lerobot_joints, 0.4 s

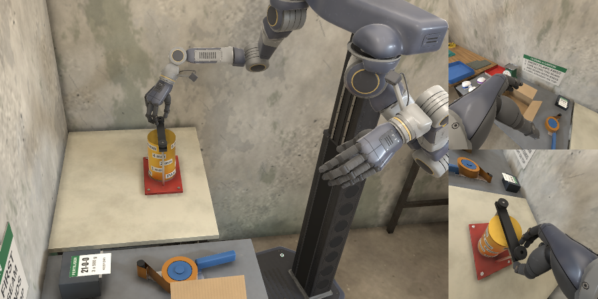R joints 88 39 -78 80 66 -65 -51, 450 -385 215, -1 -1 -100, 85 52 -1, 40, tips 15 19 124, 23 74 125, 6 75 125, -10 41 65, -21 39 59. L joints -42 -52 126 128 100 -83 32, 277 391 553, 50 -50 -71, -78 -62 -11, 96, tips 15 12 123, 21 -106 124, 4 -106 125, -13 -107 122, -28 -104 102. Torso joints 805. Base. Camera 828 1007 1132, -34 -73 -59, -92 38 7
{"right_j1.pos": 87.8, "right_j2.pos": 39.3, "right_j3.pos": -78.1, "right_j4.pos": 79.8, "right_j5.pos": 65.9, "right_j6.pos": -64.5, "right_j7.pos": -51.2, "right_grip.pos": 42, "right_thumb_x.pos": 15.1, "right_thumb_y.pos": 19.4, "right_thumb_z.pos": 124.2, "right_index_x.pos": 23.3, "right_index_y.pos": 74.1, "right_index_z.pos": 125.1, "right_middle_x.pos": 6.0, "right_middle_y.pos": 74.9, "right_middle_z.pos": 125.1, "right_ring_x.pos": -9.7, "right_ring_y.pos": 40.7, "right_ring_z.pos": 65.4, "right_little_x.pos": -21.0, "right_little_y.pos": 38.8, "right_little_z.pos": 59.2, "left_j1.pos": -42.4, "left_j2.pos": -51.6, "left_j3.pos": 125.6, "left_j4.pos": 128.2, "left_j5.pos": 99.6, "left_j6.pos": -83.2, "left_j7.pos": 32.3, "left_grip.pos": 100, "left_thumb_x.pos": 15.1, "left_thumb_y.pos": 12.0, "left_thumb_z.pos": 123.1, "left_index_x.pos": 21.1, "left_index_y.pos": -105.7, "left_index_z.pos": 124.2, "left_middle_x.pos": 4.0, "left_middle_y.pos": -106.2, "left_middle_z.pos": 125.3, "left_ring_x.pos": -12.5, "left_ring_y.pos": -106.9, "left_ring_z.pos": 121.5, "left_little_x.pos": -28.1, "left_little_y.pos": -104.4, "left_little_z.pos": 102.2, "t1.pos": 805.1, "forward.pos": 0.0, "left.pos": 0.0, "turn_left.pos": 0.0}

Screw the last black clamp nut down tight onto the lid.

{"right_j1.pos": 68.4, "right_j2.pos": 52.2, "right_j3.pos": -73.0, "right_j4.pos": 55.8, "right_j5.pos": 87.1, "right_j6.pos": -84.1, "right_j7.pos": -97.1, "right_grip.pos": 42, "right_thumb_x.pos": 14.4, "right_thumb_y.pos": 18.8, "right_thumb_z.pos": 124.2, "right_index_x.pos": 23.2, "right_index_y.pos": 74.0, "right_index_z.pos": 125.1, "right_middle_x.pos": 5.9, "right_middle_y.pos": 75.8, "right_middle_z.pos": 125.0, "right_ring_x.pos": -9.8, "right_ring_y.pos": 40.8, "right_ring_z.pos": 65.2, "right_little_x.pos": -20.7, "right_little_y.pos": 38.8, "right_little_z.pos": 59.2, "left_j1.pos": -42.4, "left_j2.pos": -51.6, "left_j3.pos": 125.6, "left_j4.pos": 128.1, "left_j5.pos": 99.5, "left_j6.pos": -83.1, "left_j7.pos": 32.3, "left_grip.pos": 100, "left_thumb_x.pos": 15.0, "left_thumb_y.pos": 11.9, "left_thumb_z.pos": 123.1, "left_index_x.pos": 21.1, "left_index_y.pos": -105.6, "left_index_z.pos": 124.2, "left_middle_x.pos": 4.0, "left_middle_y.pos": -106.2, "left_middle_z.pos": 125.3, "left_ring_x.pos": -12.6, "left_ring_y.pos": -106.9, "left_ring_z.pos": 121.5, "left_little_x.pos": -28.2, "left_little_y.pos": -104.3, "left_little_z.pos": 102.2, "t1.pos": 805.2, "forward.pos": 0.0, "left.pos": -0.1, "turn_left.pos": 0.0}
